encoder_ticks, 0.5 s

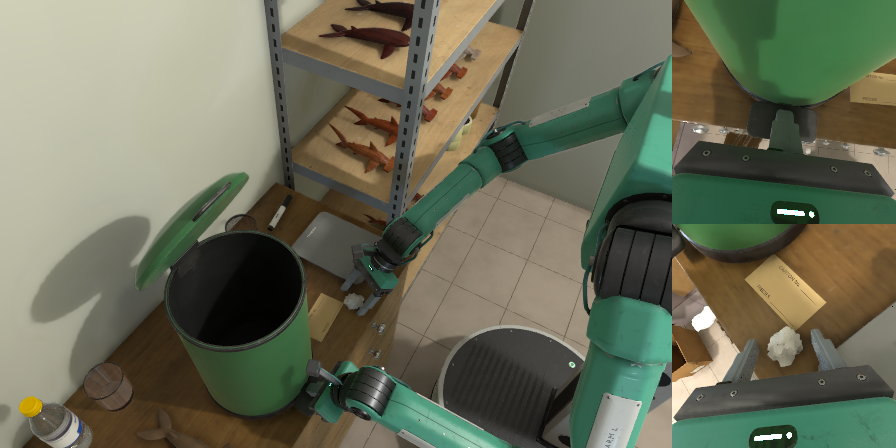R joints 46 -1 -83 75 -145 51 20, 529 238 29, 29 51 -81, 87 -49 0, 70. L joints -17 29 18 110 -144 62 -6, 483 491 58, 61 -1 -79, -1 -100 0, 0. Torso joints 737. Camera 243 797 1079, 33 -54 -77, -85 -52 0
2576,2036,1100,2904,396,2624,2271,70,1856,2380,2250,3304,413,2751,1978,0,737

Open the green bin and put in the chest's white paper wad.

2572,2034,1099,2896,389,2614,2271,32,1815,2365,2332,3436,414,2750,2023,0,737
